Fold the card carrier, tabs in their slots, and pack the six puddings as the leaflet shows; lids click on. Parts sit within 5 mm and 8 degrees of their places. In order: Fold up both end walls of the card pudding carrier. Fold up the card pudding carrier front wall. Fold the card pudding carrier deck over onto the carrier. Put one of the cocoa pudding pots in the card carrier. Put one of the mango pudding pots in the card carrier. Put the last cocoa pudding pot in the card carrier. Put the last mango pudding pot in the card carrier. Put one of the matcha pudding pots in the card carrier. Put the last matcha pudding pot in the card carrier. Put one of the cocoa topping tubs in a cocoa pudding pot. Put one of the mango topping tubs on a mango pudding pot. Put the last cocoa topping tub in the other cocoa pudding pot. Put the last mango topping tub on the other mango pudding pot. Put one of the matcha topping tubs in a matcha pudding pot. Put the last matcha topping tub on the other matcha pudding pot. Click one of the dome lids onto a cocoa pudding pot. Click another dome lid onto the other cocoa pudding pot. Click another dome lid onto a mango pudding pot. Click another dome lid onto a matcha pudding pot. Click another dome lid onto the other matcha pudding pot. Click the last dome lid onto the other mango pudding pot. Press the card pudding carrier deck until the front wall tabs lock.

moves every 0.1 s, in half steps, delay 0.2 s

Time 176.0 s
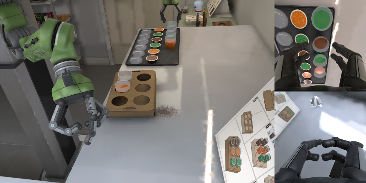C534 R462591340524571433406500466000t500500647i518511608m482511608r482489608e396567436 L541609591500600500599500484064t519540646i518460647m482460646r482540647e471547559

L500512500
L500526500
L501536498
L501540498
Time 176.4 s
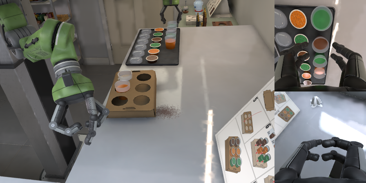C534 R462591340524571433406500466000t500500647i518511608m482511608r482489608e396567436 L541611591500600500599500484064t519540646i518460647m482460646r482540647e471547559

L498536499
L496528498
L496516498
hold
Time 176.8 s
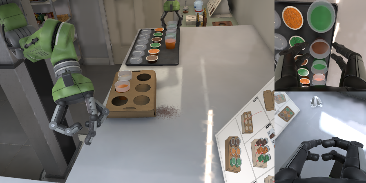C534 R462591340524571433406500466000t500500647i518511608m482511608r482489608e396567436 L542619591500600500599500484064t519540646i518460647m482460646r482540647e472548560

hold
Lt500497500i500503500m500503500r500497500
Lt500492500i500508500m500508500r500492500
Lt500488500i500512500m500512500r500488500
Lt500489500i500512500m500511500r500488500
